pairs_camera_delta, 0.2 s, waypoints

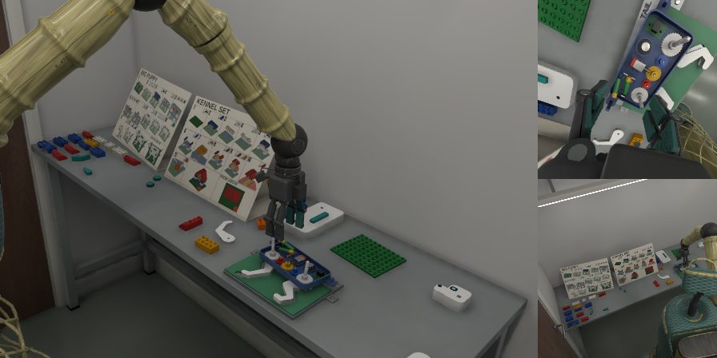R 41 120 1315, -3 90 42, -63 31 -71, 70. Base. Camera 781, 3 -90 -43

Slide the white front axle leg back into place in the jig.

position x=-10 y=+7 z=-16 rotation rx=-0.4 ry=+0.2 rz=+0.8 grip=+30 | base forward=+0 left=+0 turn_left=+0.0
